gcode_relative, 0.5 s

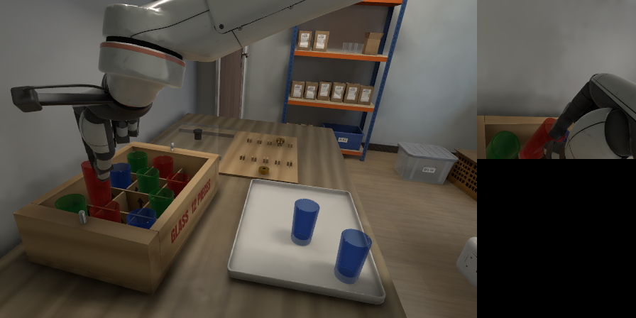R 849 -180 131, 16 -18 -97, 58 -78 24, 0, tips 22 57 176, 25 76 178, 9 64 89, -14 61 79, -31 60 72. Base. Camera 626 284 376, -5 -91 -42, -100 3 6

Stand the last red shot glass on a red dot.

G91 G1 X-0.2 Y-0.5 Z-36.2
M100 (thumb) 1.5 -0.2 0.3
